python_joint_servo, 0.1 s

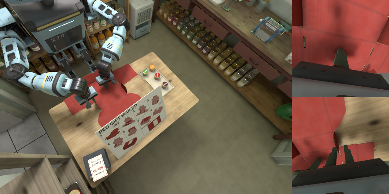R joints 116 19 -86 63 -91 91 -134, 633 -133 94, 4 4 -100, -3 -100 -4, 23. L joints 123 13 -111 80 -79 62 -118, 559 10 16, 8 -18 -98, -5 -98 17, 0. Torso joints 419. Base. Camera 1050 -153 950, -24 33 -91, 65 75 10
right.servo_j([2.029, 0.332, -1.502, 1.095, -1.587, 1.586, -2.346])
right.gripper.move(0.023)
left.servo_j([2.141, 0.228, -1.929, 1.400, -1.380, 1.077, -2.060])
left.gripper.move(0.000)
torso.move(0.419)
base.move(0.000, 0.000, 0.000)

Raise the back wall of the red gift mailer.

right.servo_j([2.007, 0.204, -1.537, 0.888, -1.626, 1.562, -2.426])
right.gripper.move(0.020)
left.servo_j([2.127, 0.221, -1.937, 1.392, -1.388, 1.067, -2.062])
